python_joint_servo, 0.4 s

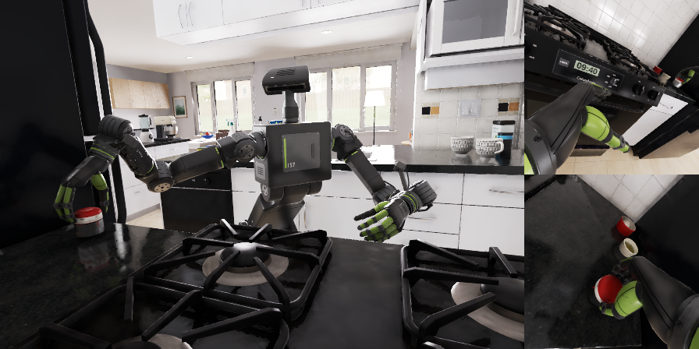R joints -16 73 57 89 -135 98 -150, 310 -709 974, -1 0 -100, 51 -86 0, 55, tips 15 13 124, 21 83 125, 4 83 125, -12 76 122, -28 78 109. L joints 37 16 -27 87 90 -66 15, 483 -37 883, -46 -79 -41, -84 54 -9, 96, tips 15 12 123, 21 -106 124, 4 -107 125, -13 -107 122, -28 -104 102. Torso joints 319. Camera 1119 -566 1184, -92 36 -19, 37 93 -5
right.servo_j([-0.273, 1.266, 0.991, 1.557, -2.361, 1.702, -2.611])
right.gripper.move(0.055)
right.move_thumb(0.015, 0.013, 0.124)
right.move_index(0.021, 0.083, 0.125)
right.move_middle(0.004, 0.083, 0.125)
right.move_ring(-0.012, 0.076, 0.122)
right.move_little(-0.028, 0.078, 0.109)
left.servo_j([0.642, 0.275, -0.470, 1.511, 1.575, -1.152, 0.260])
left.gripper.move(0.096)
left.move_thumb(0.015, 0.012, 0.123)
left.move_index(0.021, -0.106, 0.124)
left.move_middle(0.004, -0.107, 0.125)
left.move_ring(-0.013, -0.107, 0.122)
left.move_little(-0.028, -0.104, 0.102)
torso.move(0.319)

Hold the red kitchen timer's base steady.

right.servo_j([-0.237, 1.420, 0.918, 1.603, -2.242, 1.768, -2.422])
right.gripper.move(0.040)
right.move_thumb(0.017, 0.041, 0.118)
right.move_index(0.020, 0.065, 0.123)
right.move_middle(0.004, 0.072, 0.124)
left.servo_j([0.647, 0.254, -0.448, 1.503, 1.625, -1.161, 0.340])
